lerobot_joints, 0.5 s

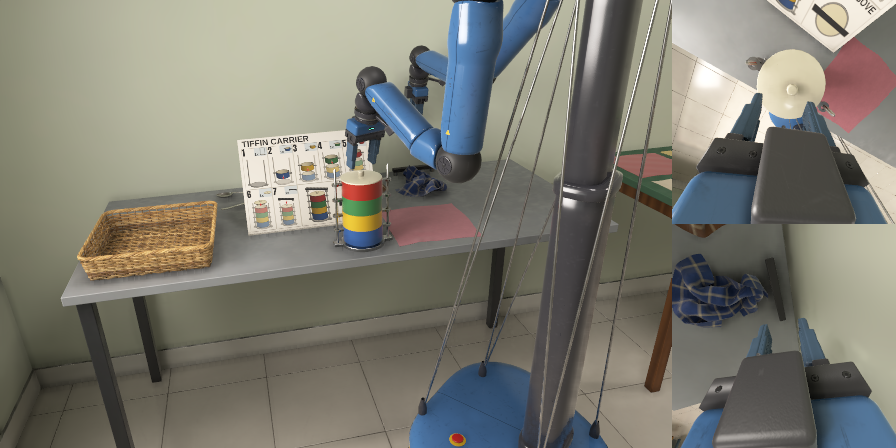R joints 25 37 63 -3 -89 -76, 628 -480 234, 15 -13 -98, 76 -62 19, 40. L joints -14 -3 125 1 -109 -4, 428 126 261, 22 -8 -97, -32 -95 0, 59. Torso joints 841. Base. Camera -415 1242 715, 59 -69 -42, -77 -63 -4
{"right_j1.pos": 24.6, "right_j2.pos": 36.8, "right_j3.pos": 62.9, "right_j4.pos": -3.2, "right_j5.pos": -89.0, "right_j6.pos": -75.6, "right_grip.pos": 43, "left_j1.pos": -13.7, "left_j2.pos": -3.0, "left_j3.pos": 125.1, "left_j4.pos": 1.3, "left_j5.pos": -108.6, "left_j6.pos": -4.4, "left_grip.pos": 63, "t1.pos": 840.9, "forward.pos": 0.0, "left.pos": 0.0, "turn_left.pos": 0.0}

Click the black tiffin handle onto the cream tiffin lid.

{"right_j1.pos": 24.6, "right_j2.pos": 37.0, "right_j3.pos": 62.6, "right_j4.pos": -3.2, "right_j5.pos": -88.8, "right_j6.pos": -75.6, "right_grip.pos": 43, "left_j1.pos": 6.2, "left_j2.pos": -14.6, "left_j3.pos": 134.0, "left_j4.pos": 13.5, "left_j5.pos": -98.1, "left_j6.pos": -28.2, "left_grip.pos": 97, "t1.pos": 840.9, "forward.pos": -0.1, "left.pos": 0.0, "turn_left.pos": 0.0}
